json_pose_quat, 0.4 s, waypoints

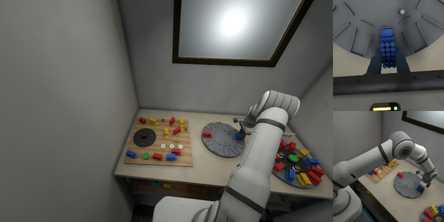R 619 -310 55, 0 0 -100, 100 0 0, 25. Base. Camera 5 159 807, 74 7 -67, 10 -99 0
{"arm": {"position": [0.619, -0.310, 0.055], "rotation": [0.000, 0.706, 0.708, 0.001], "gripper": 0.025}, "base": [0.000, 0.000, 0.000]}

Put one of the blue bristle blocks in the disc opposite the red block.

{"arm": {"position": [0.619, -0.309, 0.055], "rotation": [-0.001, 0.705, 0.709, 0.000], "gripper": 0.037}}
